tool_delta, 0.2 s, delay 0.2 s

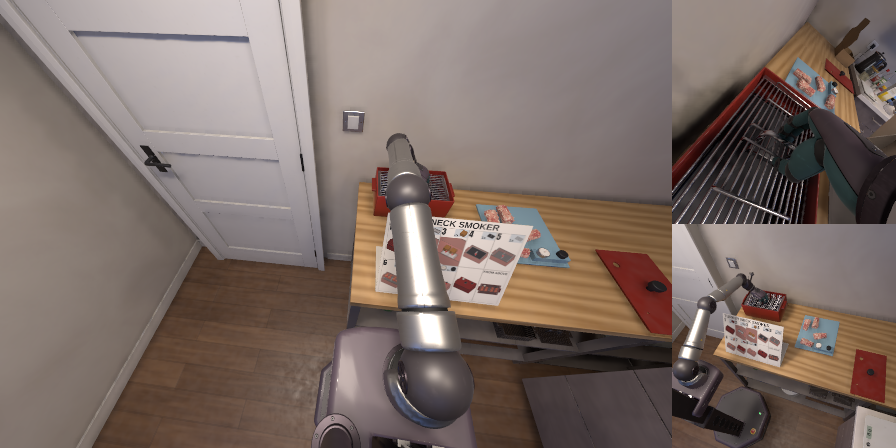R 332 666 708, 1 100 5, 99 0 -12, 23, tips 14 27 124, 24 65 125, 6 65 125, -10 43 56, -22 42 51. Base. Camera 792, 0 80 60, 100 0 0

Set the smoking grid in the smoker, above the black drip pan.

R502500522501497500486t504534486i498483494m499484493r500500500l500500500 B500500500
